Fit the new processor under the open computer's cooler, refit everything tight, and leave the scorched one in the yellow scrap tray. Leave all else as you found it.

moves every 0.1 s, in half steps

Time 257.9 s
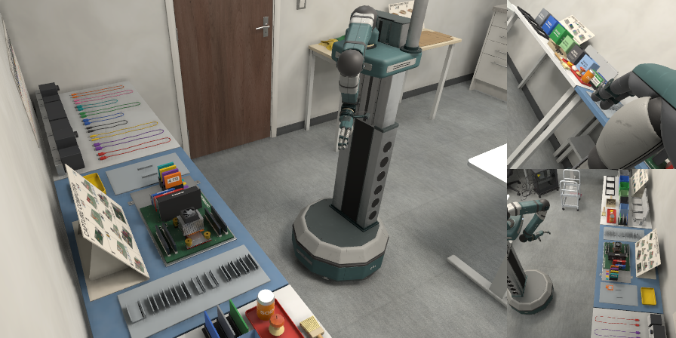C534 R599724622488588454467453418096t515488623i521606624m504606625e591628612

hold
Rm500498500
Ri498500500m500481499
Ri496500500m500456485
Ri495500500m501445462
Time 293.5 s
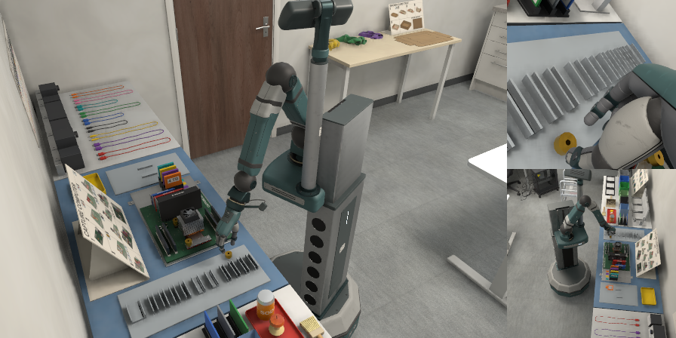C534 R479748498500600500436500423018t515524625i515569626m506543574e524620558

R468478518500508500500
R444462530500514500500t500506500
R425452540500518500500t501505499i501494498m500500499
R414446547500522500500t500502500i500499500m500501500
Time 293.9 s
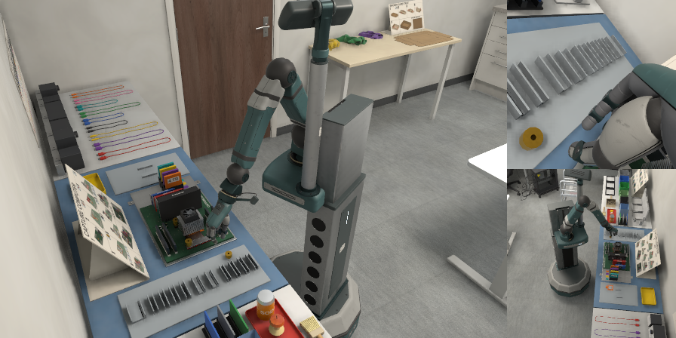C534 R470741503500600500430500429007t515531625i516562626m506543574e524618564

R411442550500522500500
R410444552502520501500
R409446555502520501500
R410458564500522500500
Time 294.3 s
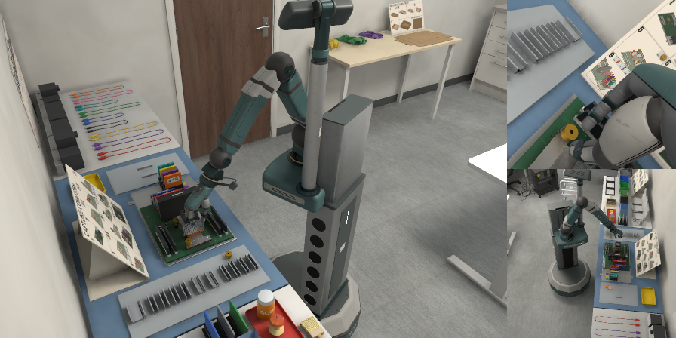C534 R452730513500600500420500440007t515531625i515563626m506544574e523616571

R412474574500524500500
R415490584500524500500
R418498587500524500500
R429520582501520503500
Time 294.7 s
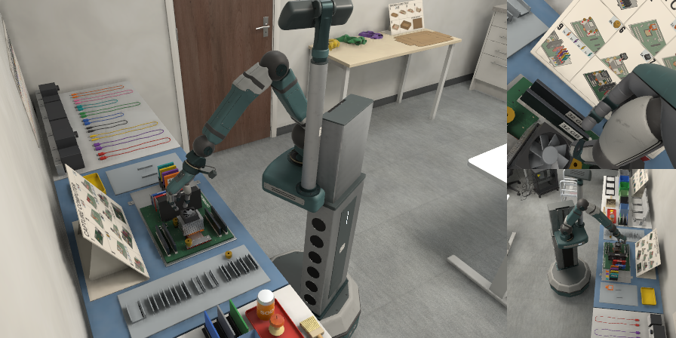C534 R435726528501600500411501455007t515531625i515563626m506544574e518617575

R446554569501516503500
R464584551500512500500
R481598533500508500500
R491588518
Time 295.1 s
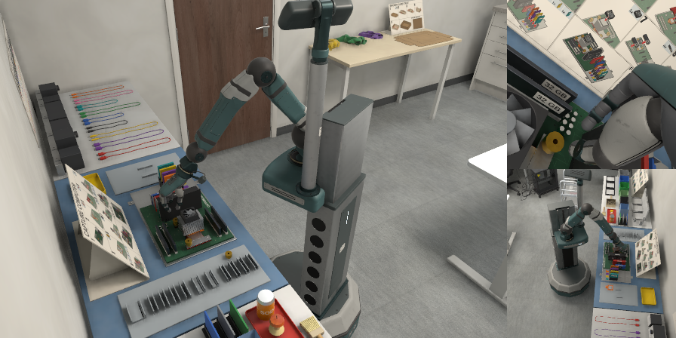C534 R427738538501600500407501463007t515531625i515563626m506544574e507623574

R498568510
R502540505
R507516505
R512502496500498500500
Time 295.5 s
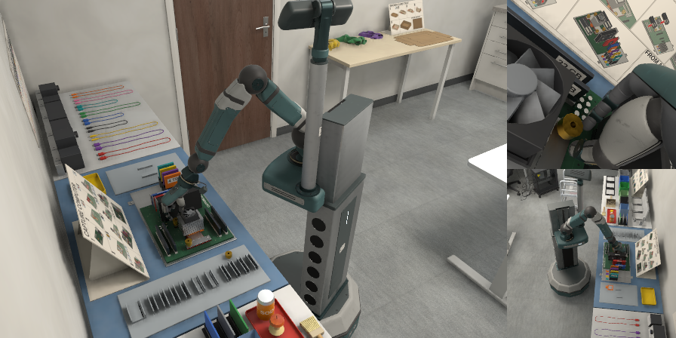C534 R427751540500600500407500464007t515531625i515563626m506544574e501627573

R517500483500496500500
R521502474500492500500
R524502471500492500500i500497499
R513502471500494500500i501494498m500499500
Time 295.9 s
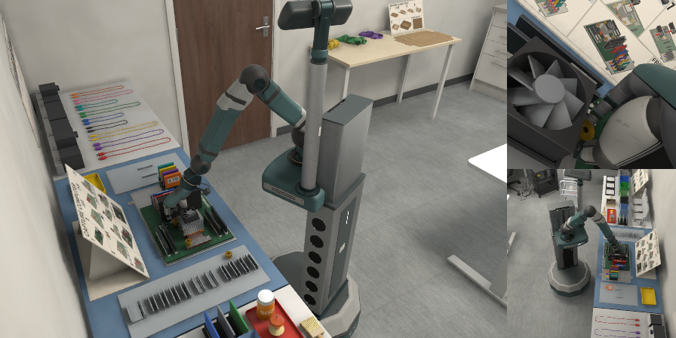C534 R430750536500600500408500460011t515531625i514570627m506544575e503627571

R494500476i501490498
R479500492i501490498
R477500511500504500500
R476500525500506500500i500501500
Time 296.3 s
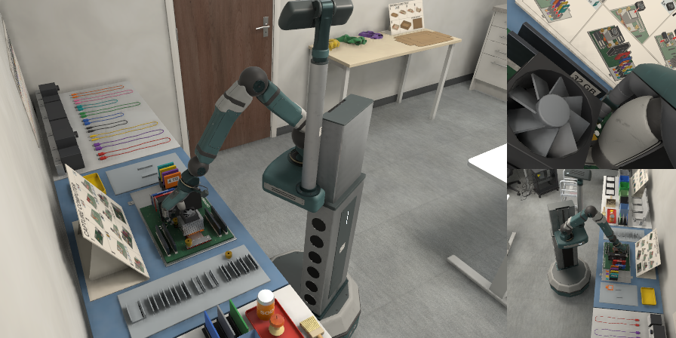C534 R427751534500600500408500460009t518528625i516559625m506543575e501628570

R475500531500508500500t496504499
R479500526500506500500t494508498i500503500
R487500512t495511497
Rt498510497
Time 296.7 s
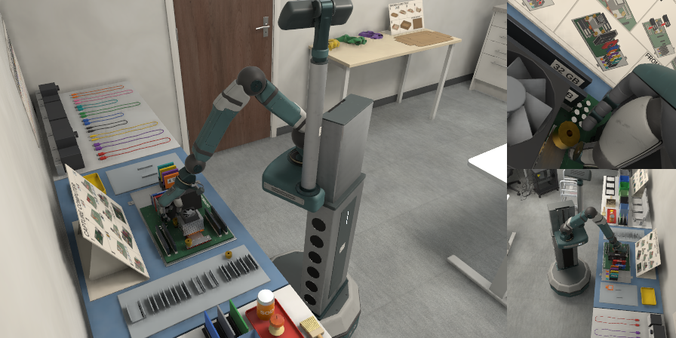C534 R424751538500600500407500464007t514530624i516562625m506543575e500629572

Rt500506498
hold
R508500501t502502500
R521498506t502500501
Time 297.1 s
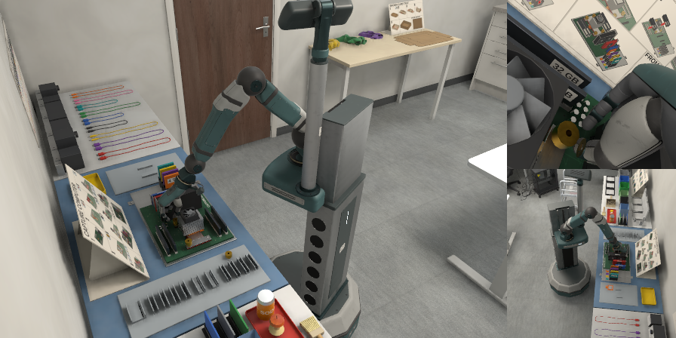C534 R424751538500600500407500464003t513535623i516562625m506543575e500629572

R527498502500498500500t502499501
R528500489500496500500t502498501
R524500475500494500500t501497501
R525502469500492500500i500497500
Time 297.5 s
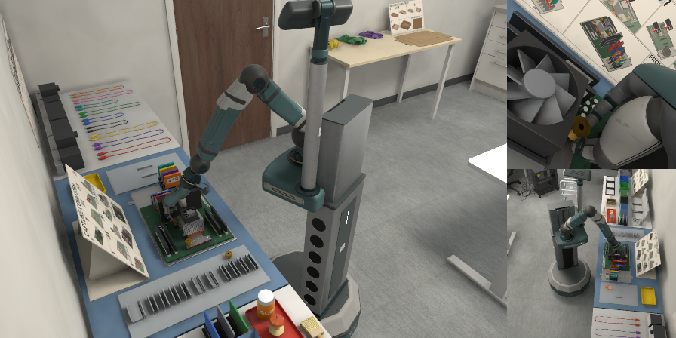C534 R429750537500600500408500461007t515534624i514568626m506543575e503627572

R513502471t500498500i501493499
R493502478t500504499m500500499
R479500494t500499500i501492499m500501500
R474500512500504500500
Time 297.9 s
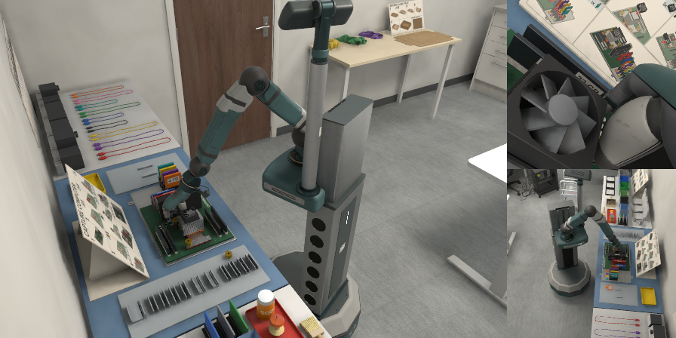C534 R429751533500600500409500459006t516531624i515562625m506543574e502628570

R474498524500506500500i500499500
R474502531500508500500i500501500
R487500529t494507499
R507498522t495511498m500499500
